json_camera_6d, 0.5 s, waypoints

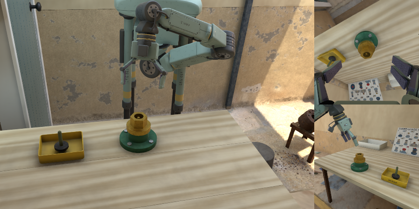R -51 -61 1091, -9 99 13, 98 11 -14, 119. Camera 728, 5 -84 -54
{"arm": {"position": [-0.051, -0.061, 1.091], "rotation": [0.153, -0.112, 0.982, 0.984, 0.112, -0.140], "gripper": 0.119}}

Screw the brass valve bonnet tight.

{"done": true}
